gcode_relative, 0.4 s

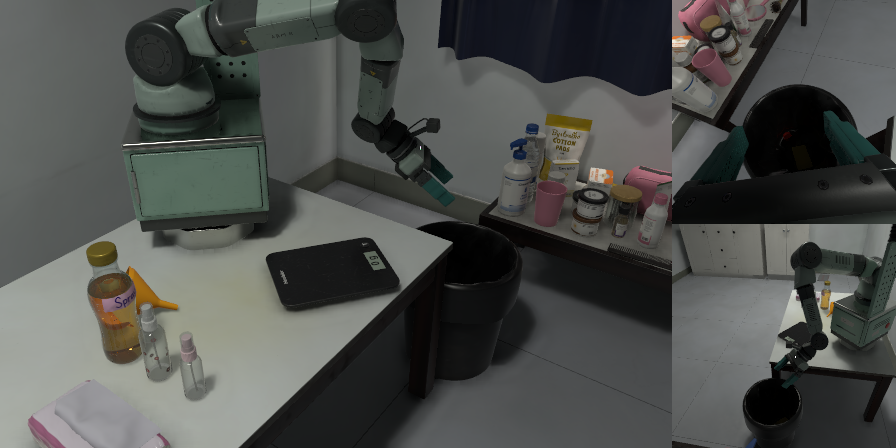R -5 518 462, 20 71 -68, 96 -27 0, 94. Camera 1146 102 1099, -84 13 -52, 15 99 -1

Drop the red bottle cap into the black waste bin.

G91 G1 X-1.0 Y-5.1 Z5.6
